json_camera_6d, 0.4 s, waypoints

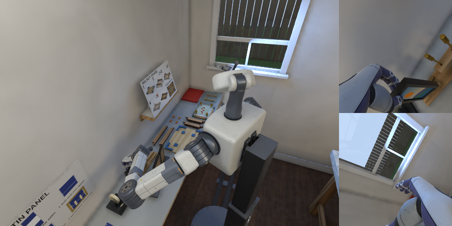R 385 -342 1410, -53 -53 66, 82 -11 57, 96, tips 15 -12 123, 21 106 124, 4 106 125, -13 107 122, -28 104 102. L -267 376 1279, -16 92 36, 79 33 -51, 12, tips 15 -34 124, 24 -61 125, 6 -61 125, -10 -42 56, -22 -42 51. Base. Camera 1245, -6 -79 -61
{"right": {"position": [0.385, -0.342, 1.410], "rotation": [0.226, -0.843, -0.489, 0.818, -0.109, 0.566], "gripper": 0.096, "thumb": [0.015, -0.012, 0.123], "index": [0.021, 0.106, 0.124], "middle": [0.004, 0.106, 0.125], "ring": [-0.013, 0.107, 0.122], "little": [-0.028, 0.104, 0.102]}, "left": {"position": [-0.267, 0.376, 1.279], "rotation": [0.590, -0.202, 0.782, 0.792, 0.332, -0.512], "gripper": 0.012, "thumb": [0.015, -0.034, 0.124], "index": [0.024, -0.061, 0.125], "middle": [0.006, -0.061, 0.125], "ring": [-0.010, -0.042, 0.056], "little": [-0.022, -0.042, 0.051]}, "base": [0.000, 0.000, 0.000]}

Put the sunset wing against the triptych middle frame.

{"right": {"position": [0.386, -0.342, 1.409], "rotation": [0.226, -0.843, -0.489, 0.818, -0.109, 0.565], "gripper": 0.096, "thumb": [0.015, -0.012, 0.123], "index": [0.021, 0.106, 0.124], "middle": [0.004, 0.106, 0.125], "ring": [-0.013, 0.107, 0.122], "little": [-0.028, 0.104, 0.102]}, "left": {"position": [-0.224, 0.382, 1.260], "rotation": [0.868, -0.004, 0.497, 0.424, 0.527, -0.736], "gripper": 0.001, "thumb": [0.017, -0.056, 0.115], "index": [0.022, -0.049, 0.121], "middle": [0.006, -0.051, 0.120], "ring": [-0.011, -0.042, 0.057], "little": [-0.021, -0.041, 0.051]}, "base": [0.000, 0.000, 0.000]}
